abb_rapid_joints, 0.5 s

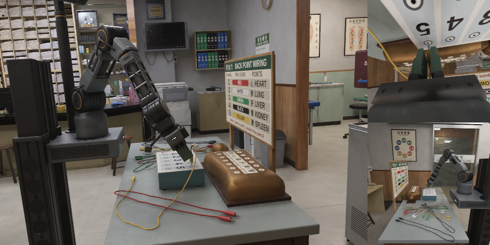R joints 49 37 109 61 26 -104, 438 -327 113, 50 0 -87, 0 100 0, 11. Torso joints 546. Base. Camera 323 -1284 390, 11 98 -16, 99 -12 -6
MoveAbsJ [49.1,37.4,109.2,61.4,25.6,-103.9], vmax, fine, tool0;
g_MoveTo 10.6;
Set_torso [546.1];
Set_base [0.0,0.0,0.0];

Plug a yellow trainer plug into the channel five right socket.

MoveAbsJ [49.2,38.8,109.0,63.7,25.1,-106.4], vmax, fine, tool0;
g_MoveTo 0.0;
Set_base [0.1,0.0,0.0];
